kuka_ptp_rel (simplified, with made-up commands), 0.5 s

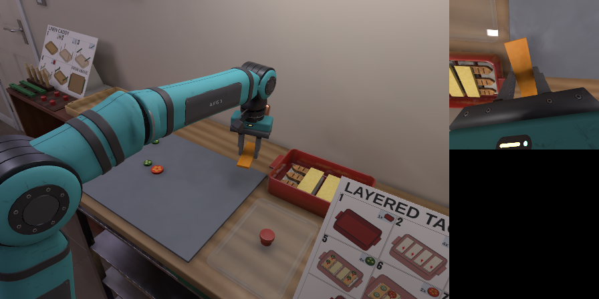R joints -16 5 90 0 85 -22, 685 179 116, 0 1 -100, -61 79 1, 36. Camera 208 -360 620, 48 67 -57, 82 -56 3

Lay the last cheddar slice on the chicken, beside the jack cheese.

PTP_REL {A1 6.07, A2 7.78, A3 -8.69, A4 -0.08, A5 1.06, A6 3.95}
GRIP(34.4)
